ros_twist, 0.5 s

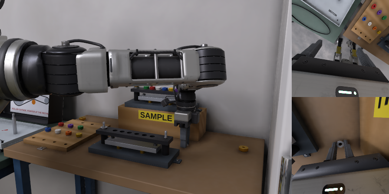R 411 -485 -2, 0 0 -100, 94 -33 0, 23. L 368 168 244, 0 0 -100, 0 -100 0, 110. Base. Camera -471 -427 347, 97 9 -21, 9 -100 0

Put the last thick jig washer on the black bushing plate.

right_twist: {linear: {x: -0.104, y: 0.061, z: 0.170}, angular: {x: 0.00, y: 0.00, z: 0.00}}
right_gripper: {position: 0.001}
left_twist: {linear: {x: 0.000, y: 0.000, z: 0.000}, angular: {x: 0.00, y: 0.00, z: 0.00}}
left_gripper: {position: 0.110}
cmd_vel: {linear: {x: 0.000, y: 0.000}, angular: {z: 0.000}}
